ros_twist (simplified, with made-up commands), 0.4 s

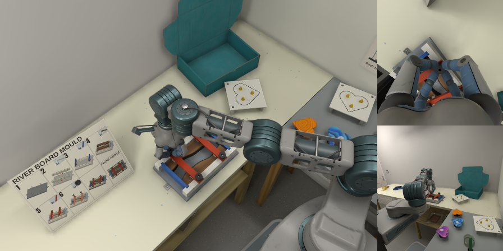R 581 124 68, 0 0 -100, 22 -98 -1, 17, tips 0 -19 155, 18 0 155, 0 17 155, -18 0 155. Base. Camera 110 435 1049, 43 -35 -83, -65 -76 -1

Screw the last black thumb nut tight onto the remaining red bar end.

twist: {linear: {x: -0.001, y: 0.000, z: 0.000}, angular: {x: 0.01, y: 0.01, z: -2.03}}
gripper: {position: 0.002}
thumb: {thumb_x: 0.000, thumb_y: 0.000, thumb_z: 0.000}
index: {index_x: 0.000, index_y: 0.000, index_z: 0.000}
middle: {middle_x: 0.000, middle_y: 0.000, middle_z: 0.000}
ring: {ring_x: 0.000, ring_y: 0.000, ring_z: -0.002}
cmd_vel: {linear: {x: 0.000, y: 0.000}, angular: {z: 0.000}}
